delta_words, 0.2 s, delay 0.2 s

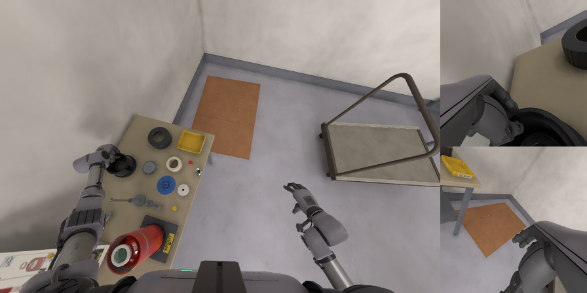R 341 752 8, 0 100 0, -13 0 99, 96, tips 15 -12 123, 26 105 124, 5 106 125, -16 106 122, -40 102 103. L -620 851 262, 0 100 -1, 24 0 -97, 6, tips 15 -33 124, 21 -54 125, 5 -55 125, -12 -41 57, -27 -38 53. Base. Camera 924, 0 94 35, 100 0 0

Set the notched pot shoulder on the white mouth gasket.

R right 0 L right 10 up 60 away 4 cw 2 close 6t506463482i498518491m500517490r500499499l500499498 B500500500
